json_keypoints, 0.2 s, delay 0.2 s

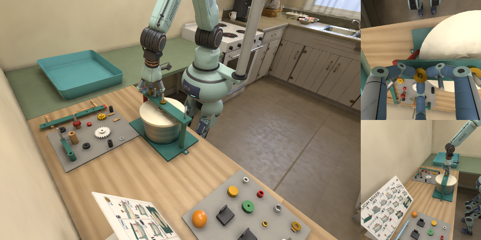R 412 46 196, -3 -17 -98, 57 81 -16, 23, tips 0 -20 132, 17 10 132, -16 9 131. Base. Camera 829 668 661, -55 -53 -64, -74 67 7
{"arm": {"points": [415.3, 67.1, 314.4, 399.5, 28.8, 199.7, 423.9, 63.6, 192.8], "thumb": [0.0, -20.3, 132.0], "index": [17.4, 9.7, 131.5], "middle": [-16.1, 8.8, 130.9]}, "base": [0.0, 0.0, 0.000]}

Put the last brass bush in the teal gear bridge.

{"arm": {"points": [415.4, 65.3, 306.5, 403.8, 33.2, 190.6, 419.5, 55.6, 186.1], "thumb": [0.0, -6.4, 122.9], "index": [-1.4, -0.5, 117.3], "middle": [-0.6, 1.2, 121.6]}, "base": [0.0, -0.1, 0.000]}
